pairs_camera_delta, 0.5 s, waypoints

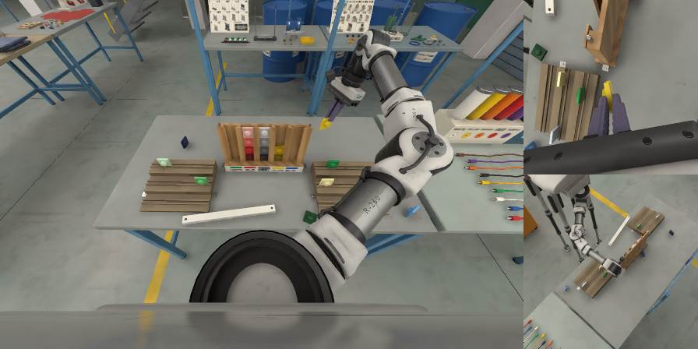R 255 -214 649, -24 64 73, -40 -75 53, 7. Base. Head 0 54. Camera 644, 0 -58 -81

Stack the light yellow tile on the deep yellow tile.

position x=-81 y=-31 z=-77 rotation rx=+0.1 ry=+8.1 rz=+11.6 grip=-7 | base forward=+0 left=+0 turn_left=+0.0
